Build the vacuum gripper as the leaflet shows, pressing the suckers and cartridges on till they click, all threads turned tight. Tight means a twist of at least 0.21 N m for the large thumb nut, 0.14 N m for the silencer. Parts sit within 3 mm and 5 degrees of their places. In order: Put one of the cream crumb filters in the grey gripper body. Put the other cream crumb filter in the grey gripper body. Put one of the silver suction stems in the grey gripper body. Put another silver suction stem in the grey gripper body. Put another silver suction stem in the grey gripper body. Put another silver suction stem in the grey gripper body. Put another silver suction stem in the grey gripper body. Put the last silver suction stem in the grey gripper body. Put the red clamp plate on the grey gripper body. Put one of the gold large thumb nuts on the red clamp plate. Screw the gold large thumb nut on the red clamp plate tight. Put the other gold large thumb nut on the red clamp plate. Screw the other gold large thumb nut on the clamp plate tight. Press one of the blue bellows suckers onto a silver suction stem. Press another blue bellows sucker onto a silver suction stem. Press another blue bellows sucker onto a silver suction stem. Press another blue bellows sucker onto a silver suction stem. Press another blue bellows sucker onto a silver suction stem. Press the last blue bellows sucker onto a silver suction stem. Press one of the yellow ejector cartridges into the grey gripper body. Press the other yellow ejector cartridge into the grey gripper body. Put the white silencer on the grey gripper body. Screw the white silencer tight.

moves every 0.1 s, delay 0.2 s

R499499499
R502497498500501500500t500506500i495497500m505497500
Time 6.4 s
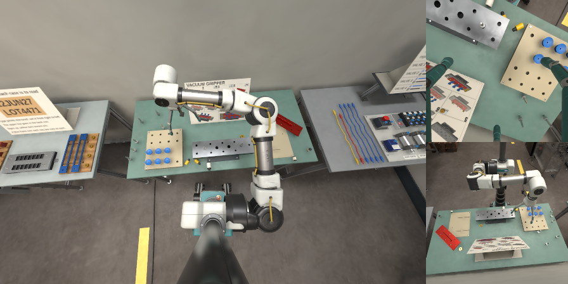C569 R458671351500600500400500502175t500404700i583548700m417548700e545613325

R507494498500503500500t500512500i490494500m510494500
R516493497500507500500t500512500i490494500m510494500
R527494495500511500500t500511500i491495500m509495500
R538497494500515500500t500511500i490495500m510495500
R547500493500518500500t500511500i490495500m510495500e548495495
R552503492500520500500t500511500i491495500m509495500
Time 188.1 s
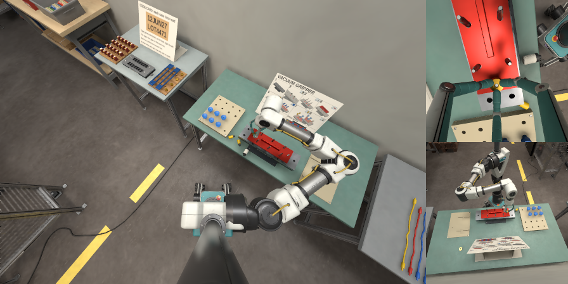C569 R567708348500600500401500487013t500486700i511505699m489506699e633648286

R500504499500575500500
R500504499500575500500i498503501
R500504499500575500500m498500501
R500504499499575500500t500501499
R500504499499576500500t500502499i498504501e501498498
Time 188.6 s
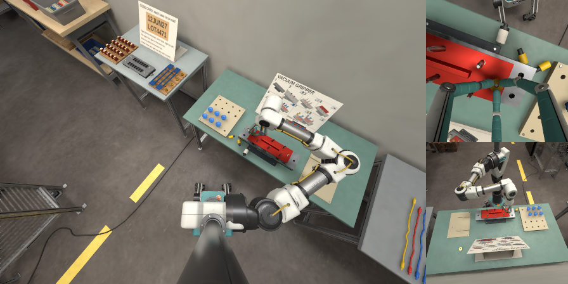C569 R567708348500600500437499578012t500487700i511505699m489505699e633647286

R500504499499576500500m498501501
R500504499499576500500t500501500
R500504499499575500500
R500504499499575500500t500499501i499504501
R500504498499575500500e501500498
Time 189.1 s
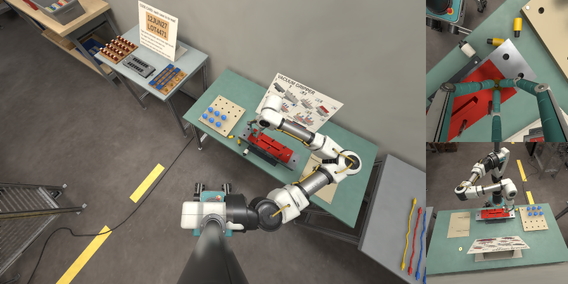C569 R567708348499600500535500594011t500488699i510505699m488506699e633646285

R500504498499575499500e501497498
R500504498499575500500i499504501
R500504498499575500500t500499500m499501502
R500504498500563500500i500504501
R499504498500542500500
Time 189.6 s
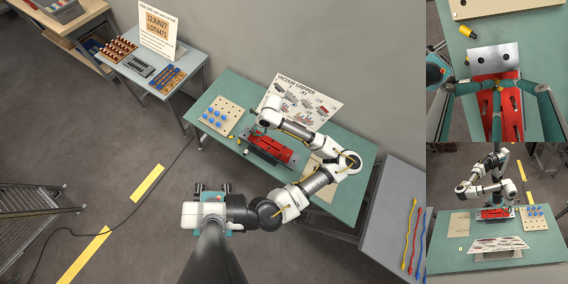C569 R567708348500600500598500519012t500488699i510506699m488506699e633645285

R499504498i500504501m499500501
hold
hold
hold
R499501498499498500500
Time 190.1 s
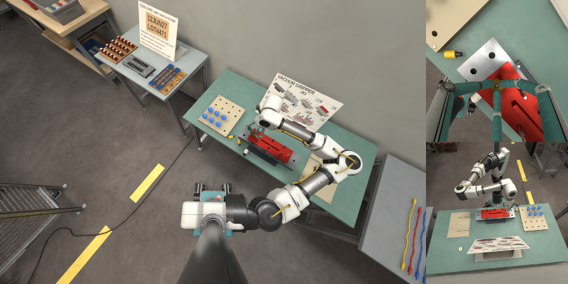C569 R567708348500600501596500473012t500487700i510507700m489507700e633645285

R499499498499491500500
R499498499500472500500i501503500
R499498498500452500500i501502500e501499498
R499498498500436500500
R499499499500429500500i500498500
R499499499500427500500i500497500m501501500
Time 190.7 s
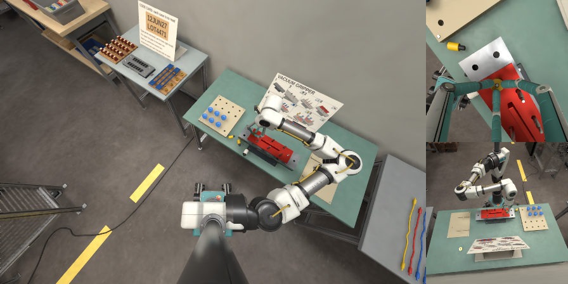C569 R567708348500600500600500497014t500487700i511510700m488505700e633645284

R499499499500426500500m501500499
R499499499500426500500e501503499
R499499499500425500500
R499499499500425500500
R499499499501425500500e501503498
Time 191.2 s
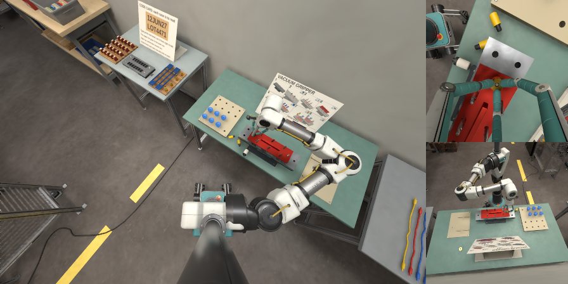C569 R567707347500600500556500583012t500487700i511507700m489506700e633646285

R498499499501426500500
R498499499500426500500
R499499499500426500500e501503499
R499499499500425500500
R499499499500425500500
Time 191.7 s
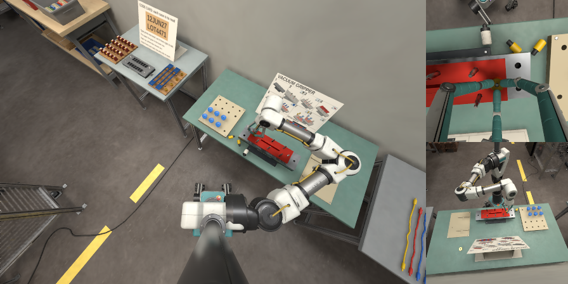C569 R567707347500600500457500590012t500487700i511507700m489506700e633647285

R499498499500425500500e501500498
R499499499500426500500
R499499499501426500500
R499499499501426500500
R499499499501425500500
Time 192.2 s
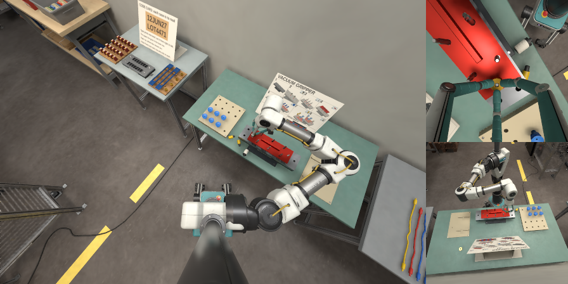C569 R567707347500600500400500509012t500487700i511507700m489506700e633647285

R499499499500425499500e501501499
R499499499500425499500
R499498499500426500500
R499499499500426500500
R499499499500426500500
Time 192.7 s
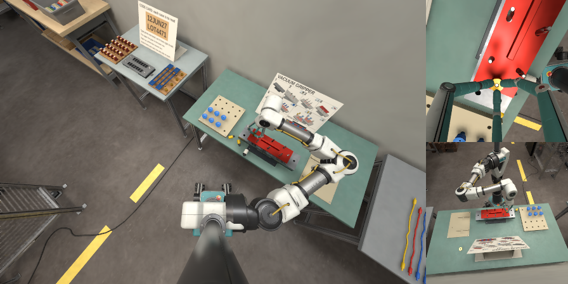C569 R567708348500600500442500419012t500487700i511507700m489506700e633648285

R498499499501425500500e501502498
R498499499501425500500
R499499499500430500500
R499502499
R499504499500485500500
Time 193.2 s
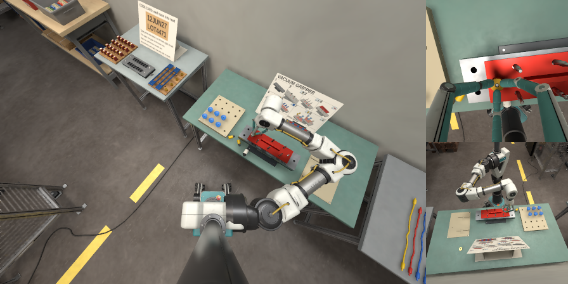C569 R567708348500600500541500409012t500487700i511507700m489506700e633650285

R499504499500521500500
R499504499500548500500
R499504499500565500500i500499500e502499497
R498504499500572500500e502498497
R498504499500575500500m499499501e502499497
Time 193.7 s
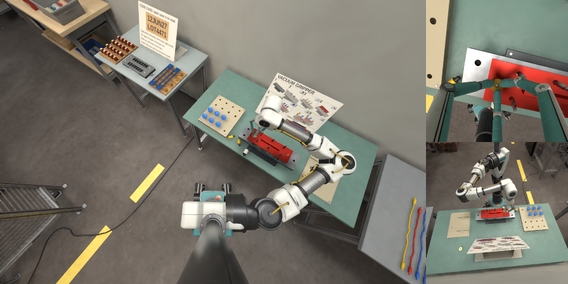C569 R567708348500600500556500417012t500487700i511506699m490507699e633651286

R498504499500575500500i500501501e502499497
R499503499500575500500m498498501
R499503499500575500500
R499504499500576500500i500502501m497498501
R499504499500576500500e502500497
